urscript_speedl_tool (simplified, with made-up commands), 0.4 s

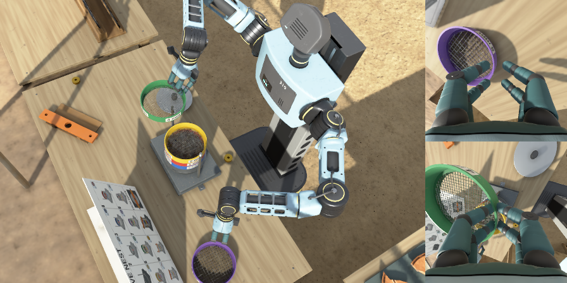R -27 1158 814, -19 97 -16, 70 24 67, 0, tips 18 -6 130, 19 7 130, -19 7 130, -19 -7 130. L 130 1375 359, -4 98 -22, 20 22 95, 19, tips 19 18 131, 19 -18 131, -19 -18 131, -19 18 131. Base. Camera 1458, 7 88 46, 100 -8 0

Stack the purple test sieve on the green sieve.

right: speedl(in_tool([-0.207, 0.029, 0.113, 0.00, 0.01, 0.07]), a=5)
right: rq_move(255)
right: set_thumb([0.000, 0.000, 0.000])
right: set_index([0.000, 0.000, 0.000])
right: set_middle([0.000, 0.000, 0.000])
right: set_ring([0.000, 0.000, 0.000])
left: speedl(in_tool([-0.004, -0.002, 0.023, 0.00, 0.00, 0.00]), a=5)
left: rq_move(211)
left: set_thumb([0.000, 0.000, 0.000])
left: set_index([0.000, 0.000, 0.000])
left: set_middle([0.000, 0.000, 0.000])
left: set_ring([0.000, 0.000, 0.000])
set_base([0.000, 0.000, 0.000])
